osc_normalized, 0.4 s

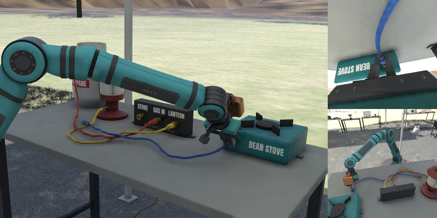R 566 -793 57, 64 -16 -75, 25 97 1, 16. Base. Camera -692 -1005 521, 91 33 -27, 35 -94 3

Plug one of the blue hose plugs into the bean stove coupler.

[-0.013, 0.000, -0.002, 0.000, 0.000, 0.000, 1.00, 0.001, -0.001, 0.002]
